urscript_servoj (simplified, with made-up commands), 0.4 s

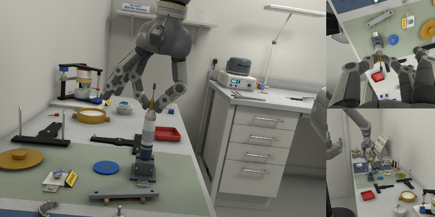R joints 55 22 55 129 -41 43 6, 482 -33 1042, 8 0 -100, 99 8 8, 6, tips 0 -18 175, 30 96 176, 0 12 178, -30 95 177. Torso joints 851. Camera 293 502 1181, 28 -92 -26, -94 -32 13
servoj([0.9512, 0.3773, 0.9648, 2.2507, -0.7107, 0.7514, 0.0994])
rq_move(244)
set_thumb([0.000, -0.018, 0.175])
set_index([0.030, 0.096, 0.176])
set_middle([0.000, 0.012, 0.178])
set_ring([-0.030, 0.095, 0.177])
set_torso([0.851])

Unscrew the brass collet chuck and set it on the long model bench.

servoj([1.1229, 0.5271, 1.1571, 2.2156, -0.8575, 0.8737, -0.6875])
rq_move(255)
set_thumb([0.000, 0.002, 0.166])
set_index([0.030, 0.094, 0.176])
set_middle([0.000, -0.018, 0.161])
set_ring([-0.030, 0.094, 0.177])
